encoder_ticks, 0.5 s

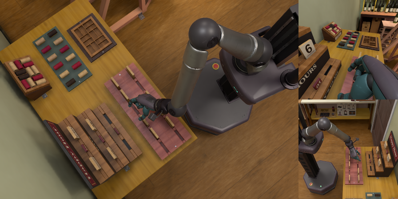R joints 19 47 34 113 67 -56 7, 593 -23 136, 57 12 -81, 21 -98 0, 41, tips 15 8 124, 15 85 126, 6 43 74, -10 40 64, -22 40 58. Torso joints 753. Base. Camera 626 193 1465, -8 -18 -98, -90 43 0
2262,2579,2430,3334,2815,1415,2126,41,15,8,124,15,85,126,6,43,74,-10,40,64,-22,40,58,753,0,0,2048

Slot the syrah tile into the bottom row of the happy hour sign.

2226,2629,2432,3523,2709,1284,2359,41,15,9,124,15,85,126,6,44,74,-10,40,66,-21,40,59,754,0,0,2048
